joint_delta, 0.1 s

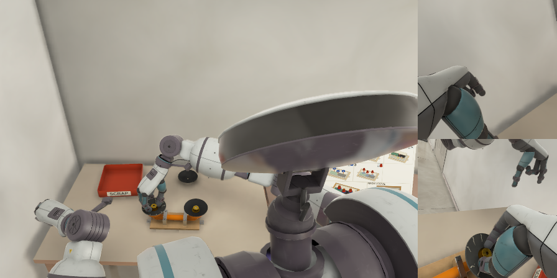R joints 81 15 -67 78 89 -77 -58, 687 132 95, -1 -1 -100, -35 94 -1, 9, tips 23 37 153, 24 77 154, 9 54 85. L joints 21 33 2 131 -16 -86 65, 621 455 192, 46 20 -86, -50 -74 -44, 72, tips 21 5 153, 22 -121 154, 8 -54 93. Torso joints 491. Base. Camera -144 243 980, 77 -30 -57, -34 -94 4

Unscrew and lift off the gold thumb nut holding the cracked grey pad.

R502499501502501498503491t498507499i501498499m500500500 L499500501500500500500500t500500500i500500500m500500500 B500500500
